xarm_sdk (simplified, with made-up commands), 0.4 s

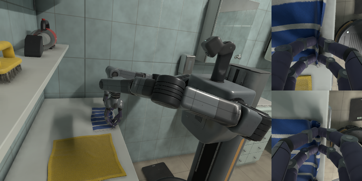R 490 -474 891, 3 0 -100, -100 -2 -3, 0, tips 22 -3 176, 22 9 177, -22 11 177, -22 -6 176. L 506 -278 883, 4 0 -100, -100 8 -4, 0, tips 22 10 176, 22 -10 177, -22 -8 176, -22 11 176. Camera 690 588 1445, -32 -88 -35, -95 30 11
right.set_servo_cartesian([489.5, -474.5, 891.0, -178.5, -0.2, -89.0])
right.set_gripper_position(0)
right.move_thumb(22.4, -3.3, 175.7)
right.move_index(22.1, 8.9, 177.0)
right.move_middle(-22.1, 11.1, 176.7)
right.move_ring(-22.1, -6.2, 175.6)
left.set_servo_cartesian([505.9, -278.3, 882.8, -177.6, 0.2, -94.6])
left.set_gripper_position(0)
left.move_thumb(22.0, 9.5, 176.5)
left.move_index(22.1, -9.5, 176.6)
left.move_middle(-22.1, -8.4, 176.2)
left.move_ring(-22.1, 10.5, 176.1)

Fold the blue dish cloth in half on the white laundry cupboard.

right.set_servo_cartesian([489.5, -474.5, 890.9, -178.5, -0.2, -89.0])
right.move_thumb(22.3, 22.1, 160.5)
right.move_index(22.1, -29.7, 153.6)
right.move_middle(-22.1, -26.8, 153.7)
right.move_ring(-22.1, 29.5, 153.3)
left.set_servo_cartesian([504.8, -278.1, 883.6, -177.6, 0.2, -94.6])
left.set_gripper_position(43)
left.move_thumb(22.0, 13.6, 176.1)
left.move_index(22.1, -12.5, 176.6)
left.move_middle(-22.1, -14.1, 176.0)
left.move_ring(-22.1, 12.5, 176.1)
